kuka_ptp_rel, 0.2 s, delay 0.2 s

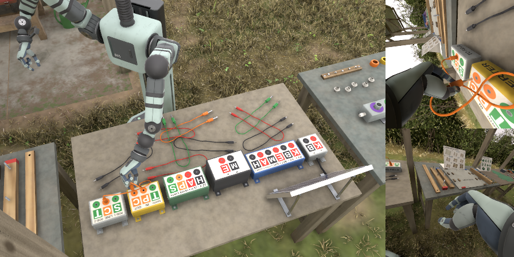R joints 157 16 -73 126 -72 -21 -20, 350 -370 253, 6 54 -84, 99 -11 0, 14, tips 12 21 105, 13 58 105, 5 36 63, -9 34 56. L joints 127 18 -9 95 -21 22 -82, 635 331 120, 52 45 -72, -68 73 -4, 4, tips 14 -27 105, 13 -51 106, 6 -38 53, -9 -36 47. Torso joints 715. Base. Camera 993 780 1238, -53 -25 -81, -43 90 0

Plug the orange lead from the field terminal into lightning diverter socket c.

R: GRIP(13.9)
L: PTP_REL {A1 -0.77, A2 -0.36, A3 0.17, A4 -0.46, A5 0.42, A6 0.26, A7 0.11}
L: GRIP(0.0)
